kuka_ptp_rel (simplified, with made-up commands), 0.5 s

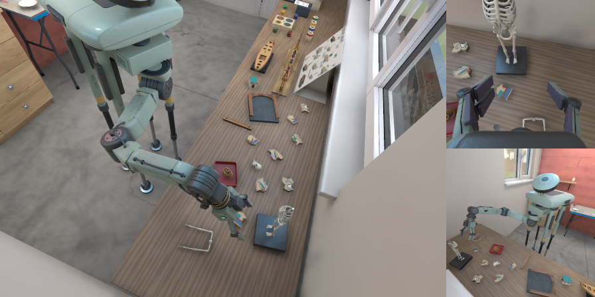R joints 62 94 -70 76 99 -76 -17, 880 -173 924, 49 30 -82, 53 -85 1, 98. Torso joints 545. Base. Camera 955 -462 1682, -34 48 -81, 73 68 10

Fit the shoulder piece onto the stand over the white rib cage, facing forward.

PTP_REL {A1 -6.84, A2 4.90, A3 -8.77, A4 -12.51, A5 -0.81, A6 -14.58, A7 -5.08}
SET_torso({t1 0.8})
